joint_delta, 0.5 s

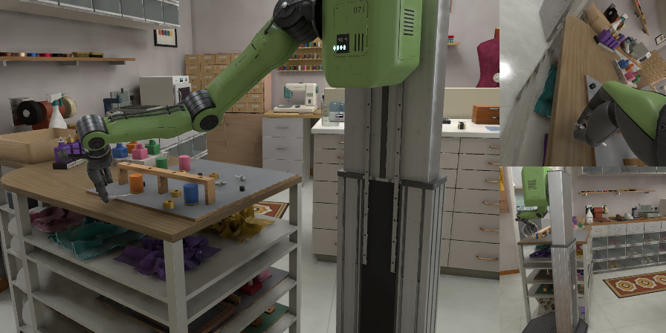R joints 23 42 59 -99 86, 395 -619 910, -18 9 -98, -38 -92 -1, 1, tips 15 34 124, 17 55 125, 6 44 65, -10 38 61. Torso joints 825. Base. Camera 983 417 1260, -74 -63 -24, -65 76 -2

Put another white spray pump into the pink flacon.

R529525539592573499t501511497i501489496m500500500r500501500 B500500500
